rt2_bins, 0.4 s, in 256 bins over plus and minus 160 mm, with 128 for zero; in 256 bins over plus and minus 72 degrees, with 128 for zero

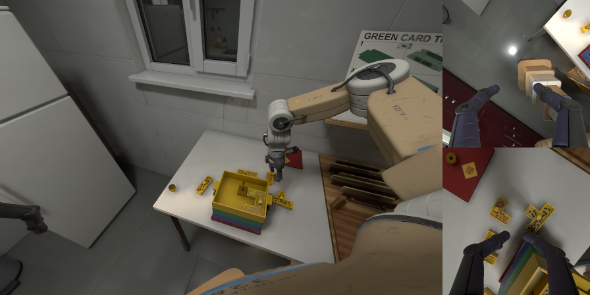R 364 -422 937, 0 -22 -98, -97 26 -5, 21, tips 0 -19 146, 0 18 146. L 341 264 1165, 0 0 -100, 0 -100 0, 59, tips 0 38 146, 0 -38 146. Base. Head -26 43. Camera 91 -37 1477, 66 -32 -68, -44 -90 0

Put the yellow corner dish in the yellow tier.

0 160 86 88 128 133 147 212 128 128 128 128 128 128 128 128 128 128 128 128 134 128 128 128 128 128 128 128 128 128 128 128
